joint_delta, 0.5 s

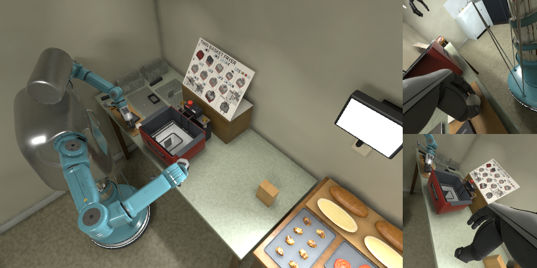R joints 76 91 -67 103 115 -66 -41, 401 -420 1133, 0 1 -100, 64 76 0, 58, tips 15 10 124, 21 84 125, 4 83 125. L joints 22 65 -61 112 78 -36 -47, 297 229 835, 0 0 -100, -24 97 0, 22, tips 15 -28 124, 22 -66 125, 4 -66 125. Torso joints 397. Base. Camera 235 -969 2139, 27 56 -78, 90 -44 -1

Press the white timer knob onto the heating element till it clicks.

R500500500500500500500501t500500500i500500500m500500500 L518541521567502471548485t501492498i500506498m500503499 B500500500
